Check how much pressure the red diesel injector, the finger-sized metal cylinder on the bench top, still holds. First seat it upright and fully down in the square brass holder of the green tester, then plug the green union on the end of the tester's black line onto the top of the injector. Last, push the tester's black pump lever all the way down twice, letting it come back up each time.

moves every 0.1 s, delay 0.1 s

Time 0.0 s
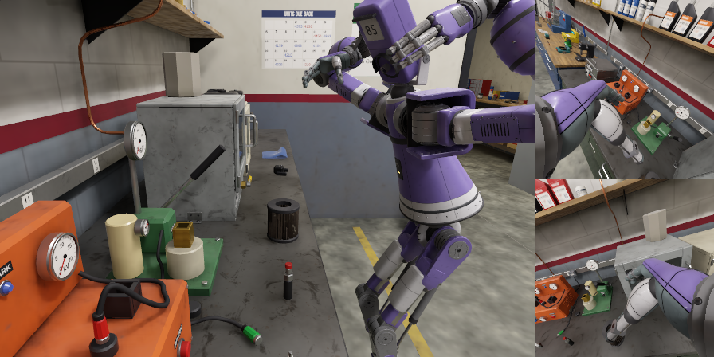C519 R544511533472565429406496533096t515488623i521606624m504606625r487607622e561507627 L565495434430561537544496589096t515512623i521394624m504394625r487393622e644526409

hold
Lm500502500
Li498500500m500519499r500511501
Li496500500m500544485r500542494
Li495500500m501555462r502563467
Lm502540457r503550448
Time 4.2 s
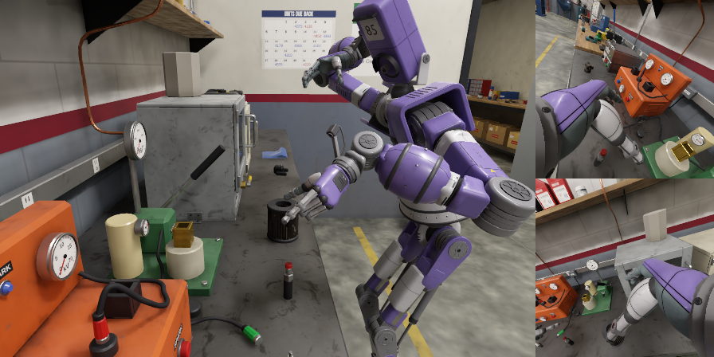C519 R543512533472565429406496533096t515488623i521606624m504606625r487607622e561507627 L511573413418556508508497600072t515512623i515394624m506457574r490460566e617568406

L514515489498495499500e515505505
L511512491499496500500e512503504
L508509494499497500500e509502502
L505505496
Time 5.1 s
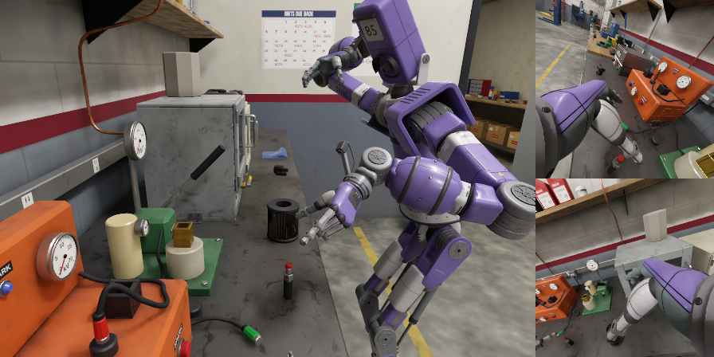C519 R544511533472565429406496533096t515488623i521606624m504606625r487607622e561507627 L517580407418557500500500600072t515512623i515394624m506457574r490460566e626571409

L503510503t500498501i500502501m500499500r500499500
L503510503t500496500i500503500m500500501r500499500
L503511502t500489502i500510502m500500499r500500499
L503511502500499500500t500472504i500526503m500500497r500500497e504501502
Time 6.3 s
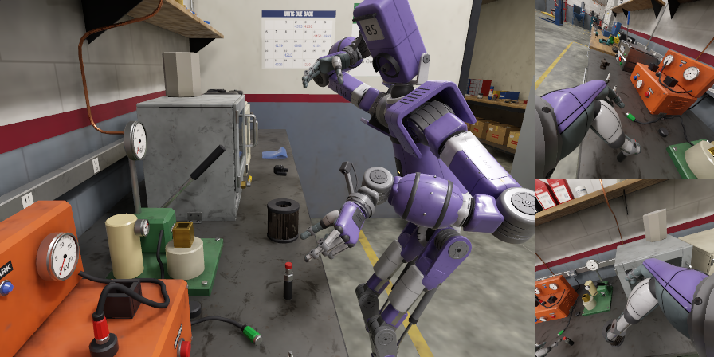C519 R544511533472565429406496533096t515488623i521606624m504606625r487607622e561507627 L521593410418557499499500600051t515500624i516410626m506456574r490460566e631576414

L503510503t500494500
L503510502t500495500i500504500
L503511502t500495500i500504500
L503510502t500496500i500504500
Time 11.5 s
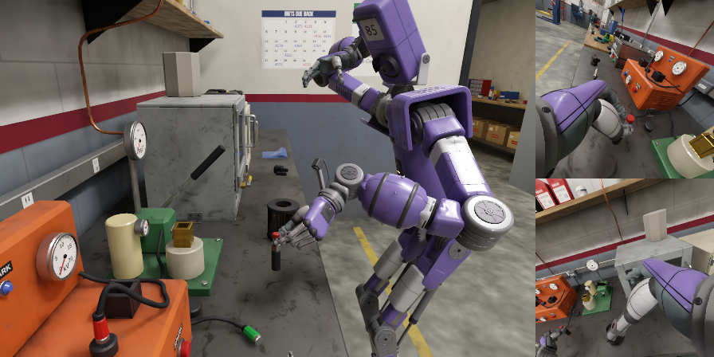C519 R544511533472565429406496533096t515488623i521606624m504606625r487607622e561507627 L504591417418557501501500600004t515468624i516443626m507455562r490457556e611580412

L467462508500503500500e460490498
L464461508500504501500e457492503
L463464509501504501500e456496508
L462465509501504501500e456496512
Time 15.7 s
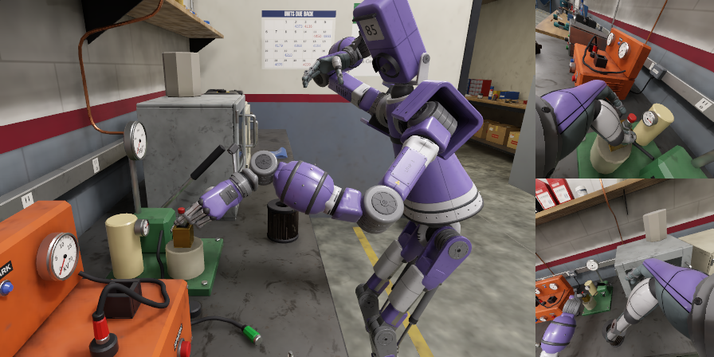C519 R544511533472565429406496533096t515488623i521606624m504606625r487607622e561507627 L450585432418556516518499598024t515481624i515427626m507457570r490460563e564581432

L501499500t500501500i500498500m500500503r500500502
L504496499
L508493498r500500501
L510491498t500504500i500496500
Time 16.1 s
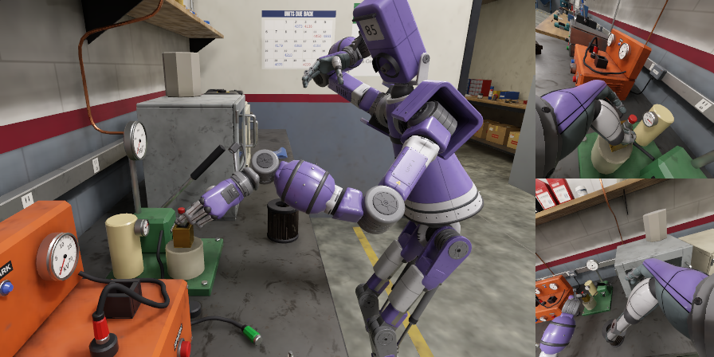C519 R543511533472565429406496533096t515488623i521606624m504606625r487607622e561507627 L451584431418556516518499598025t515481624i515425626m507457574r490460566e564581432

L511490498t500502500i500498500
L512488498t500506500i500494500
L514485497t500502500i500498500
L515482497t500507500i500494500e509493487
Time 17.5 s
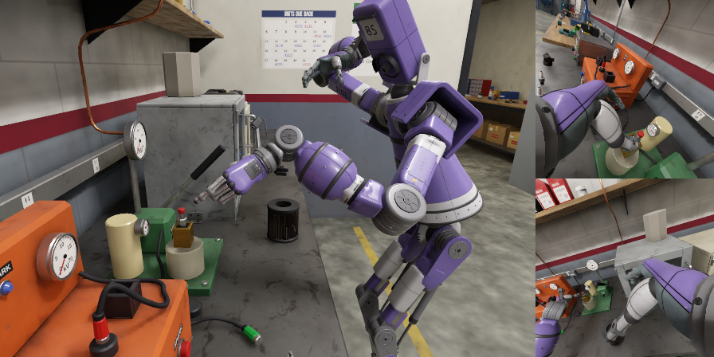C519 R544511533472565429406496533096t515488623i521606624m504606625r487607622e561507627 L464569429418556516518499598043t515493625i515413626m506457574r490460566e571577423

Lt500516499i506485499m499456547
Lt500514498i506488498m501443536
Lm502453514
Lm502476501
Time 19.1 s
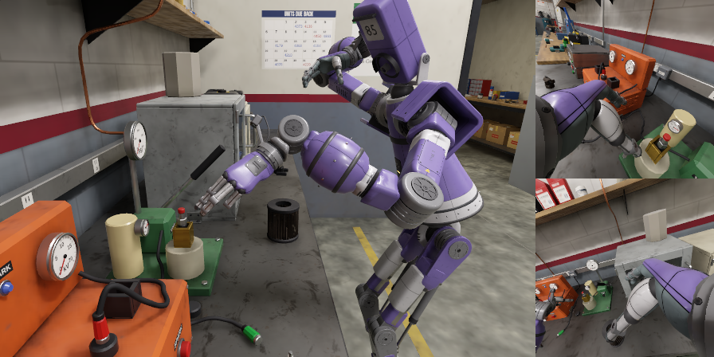C519 R544511533472565429406496533096t515488623i521606624m504606625r487607622e561507627 L471570417437576517532506594085t515504625i523405627m506403626r490460567e575569415

L509503482493506488500t500496500i501503498e505485491
L509506483493506488500t500495500i501495499m500504500
L510507482493507487500t500495500i500489499m500504500
L510510482493507487500t501485500i499506500m500507499r500500498
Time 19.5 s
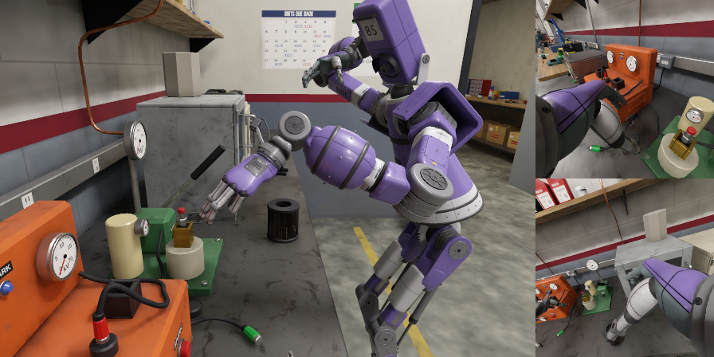C519 R544511533472565429406496533096t515488623i521606624m504606625r487607622e561507627 L475572409453587513542509590079t515499624i524402626m506408626r490460567e577563412

L510512481493507487500t500499500i500501500m500502500r500500499
L510517480492507486500t500497500i500504499m500505500
L509520481491507485500t500499500i500505499r500500501
L509523482492508485500t500497500i500509499m500505500
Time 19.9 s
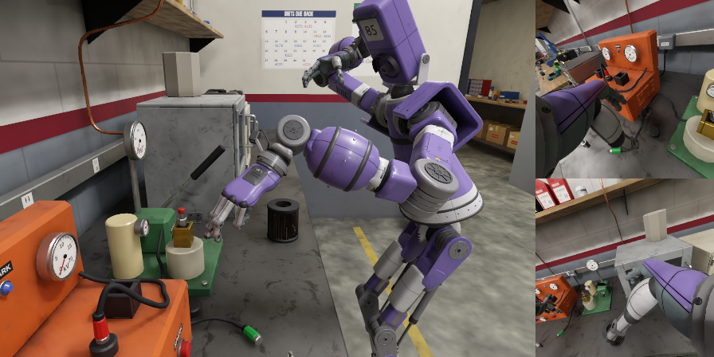C519 R544511533472565429406496533096t515488623i521606624m504606625r487607622e561507627 L480579401473596506554510584069t515493625i523405626m506414625r490460565e579560410

L509526482492508485500t500497500i500510500m500504500
L509531482491508485500t500497500i500510500m500504500
L508536483491507486500t500497500i500505500m500503500
L508541484492507486500t500497500i500504500m500503500
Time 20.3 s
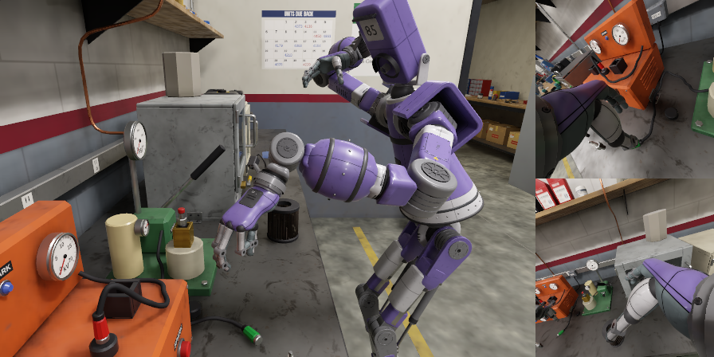C519 R544511533472565429406496533096t515488623i521606624m504606625r487607622e561507627 L485591392495600496565507575055t515489625i523418626m506419625r490460566e578560410

L507544486492507486500t500497500
L506540489493507487500t501483498i500509499m500509498r500500498
L505532491494505490500t500499500i500502500m500501500r501500500
L503520495496503494500t500502500r500500501
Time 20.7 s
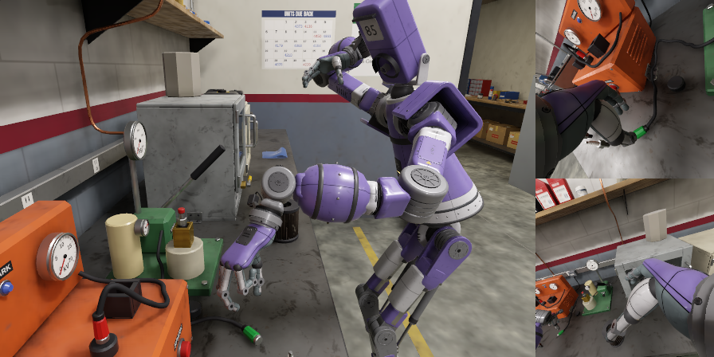C519 R543511533472565429406496533096t515488623i521606624m504606625r487607622e561507627 L488608386513598484573501568039t516479624i523424625m506425624r490460565e576564413

L501509498r500500501
hold
hold
hold
L502510498t500496500i500502500m500501500
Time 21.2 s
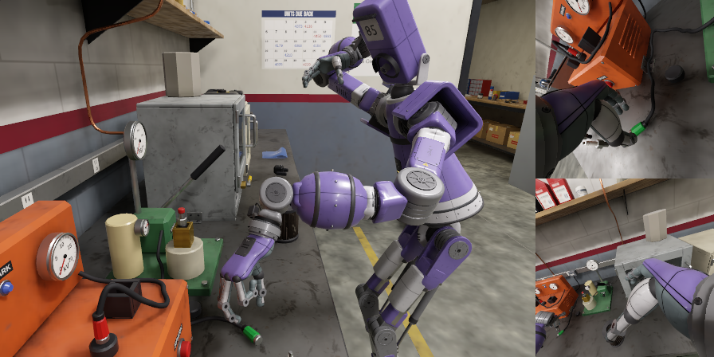C519 R544511533472565429406496533096t515488623i521606624m504606625r487607622e561507627 L489612385516597481575500566048t515485624i523422626m506422625r490460566e575565414

L503520497t500491499i500504499m500504499r500500498
L504524496t500498500i500501500m500501500r500500499e503504500
L504523496t500492499i500504499m500504499r500500499
L504519496t499500500i500501500m500501500r500500501
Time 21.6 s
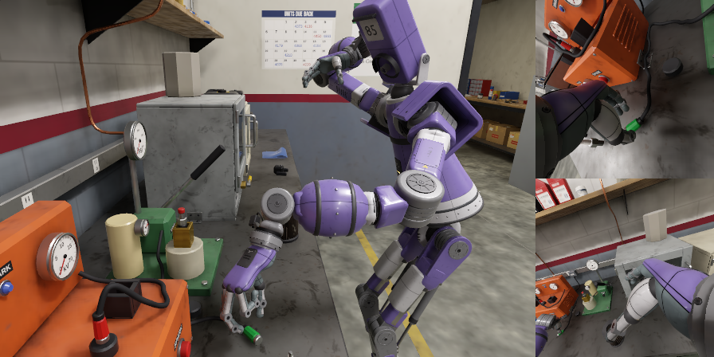C519 R544511533472565429406496533096t515488623i521606624m504606625r487607622e561507627 L490619384516597482575500567039t515479624i523425625m506424625r490460565e576567414

L502515498t500496500i500502500m500502500
L501509499t501487497i500507499m500507498r500500498
Lt500500501i500500501m500500501r500500501
L501502500t500505501i500500501m500500501r500500501
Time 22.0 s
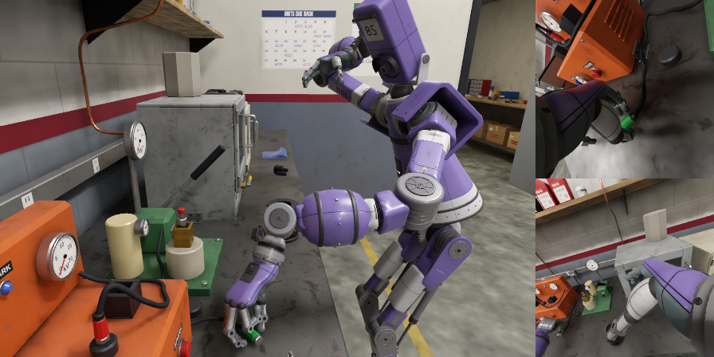C519 R544511533472565429406496533096t515488623i521606624m504606625r487607622e561507627 L491625383516597482575500567031t515473623i523427625m506428624r490460565e577569414

Lt499504502i501500501m500500502
Lt500497500i501504500m500505500
Lt500495500i501505500m500505500
Lt500494500i500505500m500506500
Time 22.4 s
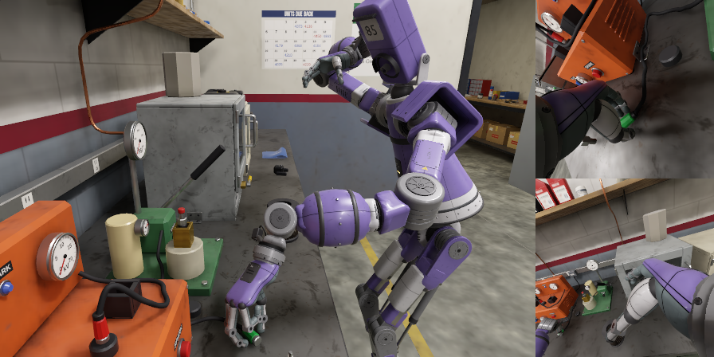C519 R544511534472565429406496533096t515488623i521606624m504606625r487607622e561507627 L491625383516597481575501567030t515475625i524429625m506430626r490460566e577569414

Li500505500m500505500
Lt500496500i500506500m500506500
Lt500500499i500506500m500501500
Li500507499
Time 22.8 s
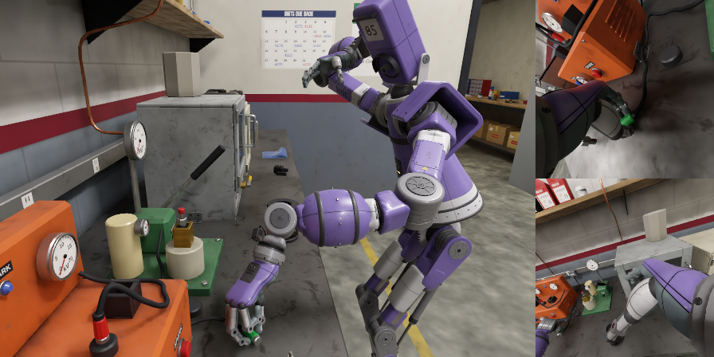C519 R544511534472565429406496533096t515488623i521606624m504606625r487607622e561507627 L491625383515597481575501567020t515470625i524433626m506435626r490460566e577569414

Li500507499m500500499
Lt500501500i500505499
Lt501490498i499505499m500506498r500500499
Lt502478493i498509497m499511496r500500497
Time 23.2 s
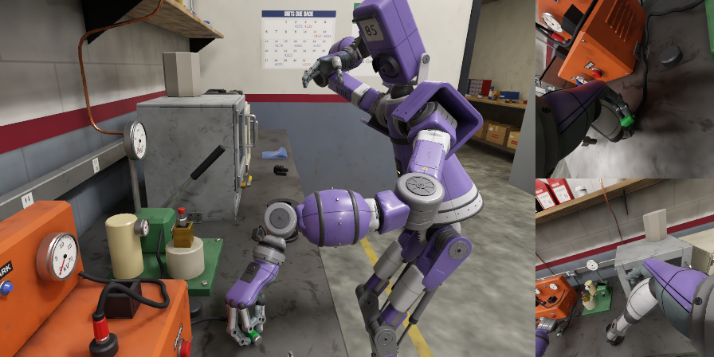C519 R544511534472565429406496533096t515488623i521606624m504606625r487607622e561507627 L491625383515597481575501567020t515472624i524438626m506436625r490460566e577569414

L501502501t503471489i498513495m499513494
L501495500i498514495r500500497
L501487500m500513495r500500497
L500476499t502477492i498513496m500511496r500500497
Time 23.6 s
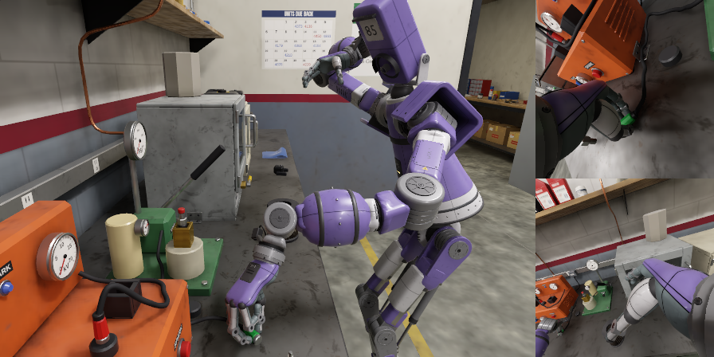C519 R544511533472565429406496533096t515488623i521606624m504606625r487607622e561507627 L491624383516597482575500567016t515469624i524438625m506438625r490460563e577568414

L500473501t501482494i498510497m500509497r500500497
L500476500t502479493i498512496m499511496r500499497
L500481500t502476491i498513495m499512495
L500490500t502473490i498514495m499513494r500499498
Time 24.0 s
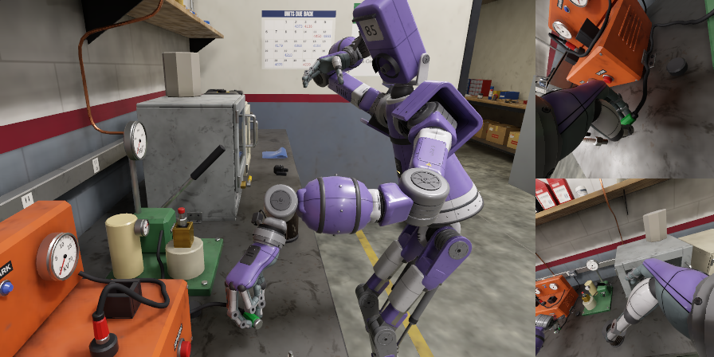C519 R544511533472565429406496533096t515488623i521606624m504606625r487607622e561507627 L491614383516597481575500567016t515469624i524438626m506438625r490459559e577565412

Lr500499498
hold
Lr500499499
L500499500501500501500
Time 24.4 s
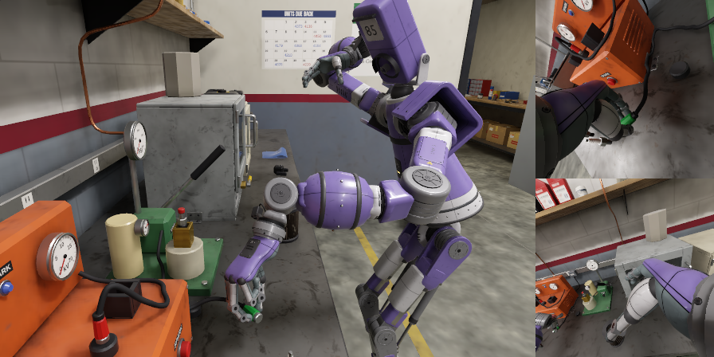C519 R544511533472565429406496533096t515488623i521606624m504606625r487607622e561507627 L491612383516597482575500567015t515469624i524438625m506438625r490458556e577564412

L499492502502499504500
L498484504503498508500
L497476505505497512500
L496471506507496514500
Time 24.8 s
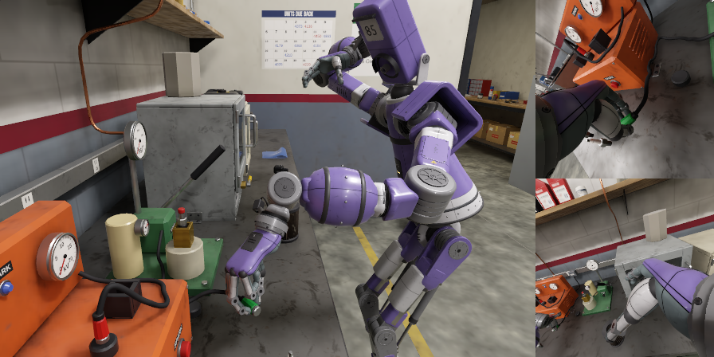C519 R543511533472565429406496533096t515488623i521606624m504606625r487607622e561507627 L490607384509599485573504568015t515469624i524438625m506438625r490457556e579563411

L495470507507495515500
L495470508507496516500
L494470508508496516500e514488492
L494472508508495516500
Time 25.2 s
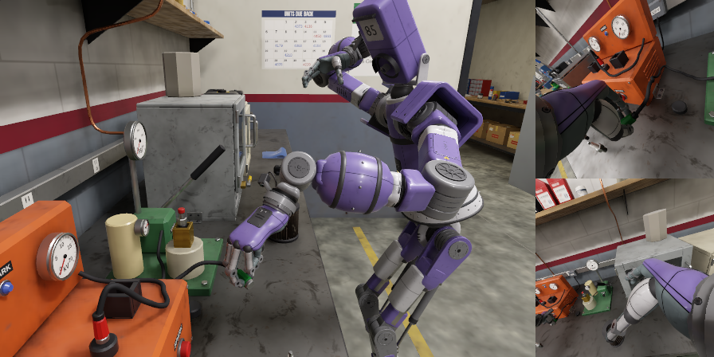C519 R543511533472565429406496533096t515488623i521606624m504606625r487607622e561507627 L487594388487599496567512573015t515469624i524438626m506438625r490457556e585559407

L493473509507495516500
L493475511507496516500
L492475512507496516500
L491476512508496516500
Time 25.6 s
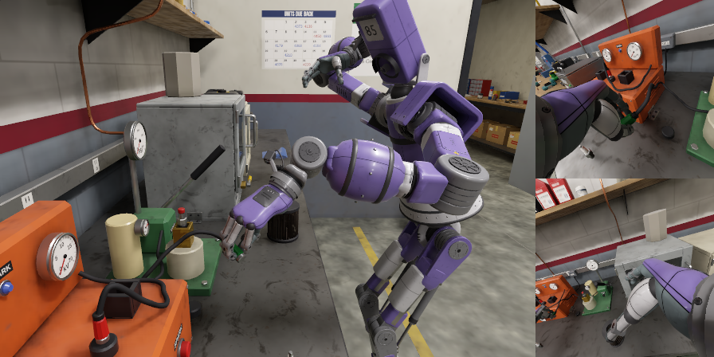C519 R543511533472565429406496533096t515488623i521606624m504606625r487607622e561507627 L483583393464593505558518580016t515469624i524438626m506438625r490457556e590556405

L490478513508496516500
L489480514507495516500
L488483516507495516500
L487484517507496517500
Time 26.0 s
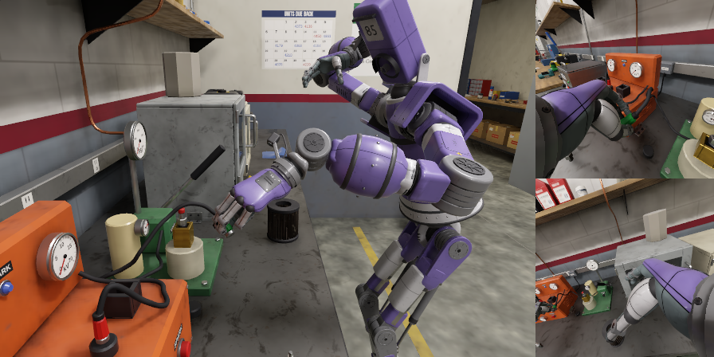C519 R544511533472565429406496533096t515488623i521606624m504606625r487607622e561507627 L478573399443581512548521585016t515469624i524438626m506438625r490457556e591556405

L486487519507496517500
L484489520507495516500
L482493523507495516500
L480496525507496516500e483527517
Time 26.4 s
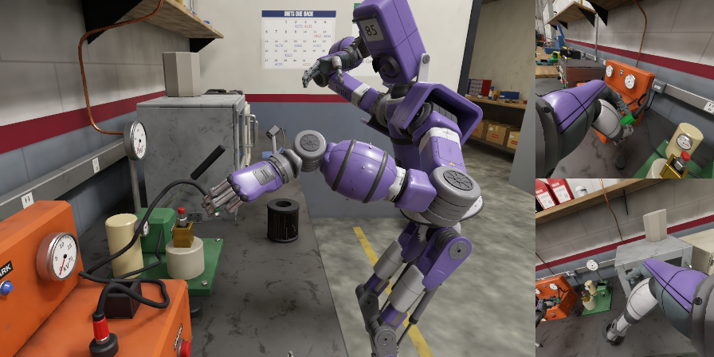C519 R544511533472565429406496533096t515488623i521606624m504606625r487607622e561507627 L471567407425564516537521591016t515469624i524438626m506438625r490457556e588563407

L478500528507496516500e480530522
L476502529507495517500e478533527
L475505530508495517500
L475505529507496516500
